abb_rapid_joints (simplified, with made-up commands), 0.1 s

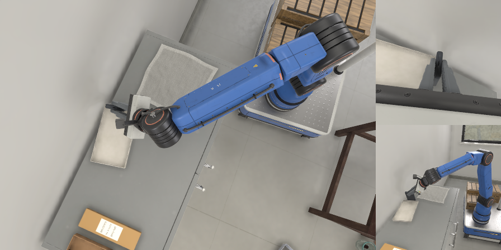R joints 45 17 83 -47 57 49, 737 -766 103, -13 -73 -67, -94 -12 31, 16. Camera 850 -472 980, -15 -4 -99, -32 95 1
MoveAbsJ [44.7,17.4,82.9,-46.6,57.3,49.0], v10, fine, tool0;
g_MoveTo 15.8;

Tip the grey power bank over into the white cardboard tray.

MoveAbsJ [41.8,20.9,79.5,-52.1,64.5,46.6], v300, fine, tool0;
g_MoveTo 0.9;
